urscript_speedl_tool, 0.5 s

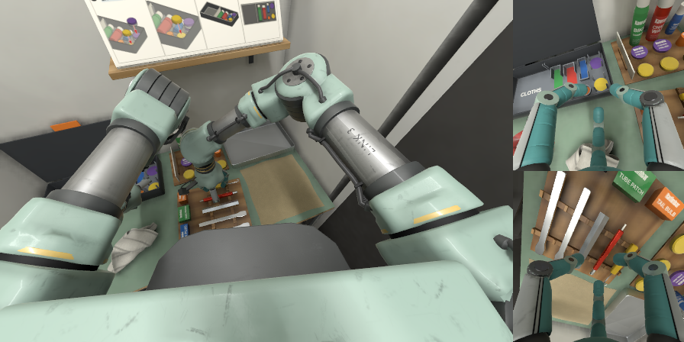R -147 566 307, 0 100 0, -28 0 96, 50, tips 0 -33 146, 29 17 146, -29 17 146. L -401 517 298, -27 65 71, 85 -20 50, 39, tips 0 28 147, 24 -14 146, -24 -14 146. Base. Head -5 55. Camera 1478, 0 82 57, 100 0 0

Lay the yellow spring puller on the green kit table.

speedl(in_tool([0.004, 0.087, 0.044, 0.00, 0.00, 0.00]), a=5) # right
rq_move(210) # right
set_thumb([0.000, 0.028, -0.008]) # right
set_index([-0.030, -0.018, -0.010]) # right
set_middle([0.030, -0.020, -0.010]) # right
speedl(in_tool([0.000, 0.000, 0.000, 0.00, 0.00, 0.00]), a=5) # left
rq_move(184) # left
set_thumb([0.000, 0.000, 0.000]) # left
set_index([0.000, 0.000, 0.000]) # left
set_middle([0.000, 0.000, 0.000]) # left
set_base([0.000, 0.000, 0.000])
set_head([0.00, 0.00])
